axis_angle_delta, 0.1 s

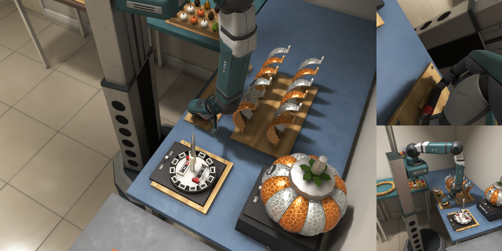R 256 -138 15, 7 34 -94, -98 20 0, 29, tips 15 16 124, 15 76 125, 6 44 68. Base. Camera 454 -894 978, -19 58 -79, 95 31 0

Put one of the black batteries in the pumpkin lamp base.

position: 0.0 0.0 0.6; rotation: -0.37 -0.73 0.58 0.9; gripper: 1.4; thumb: 0.0 1.2 -0.2; index: 0.1 -1.2 -0.2; middle: 0.0 0.0 -0.3
base: 0.0 0.0 0.0
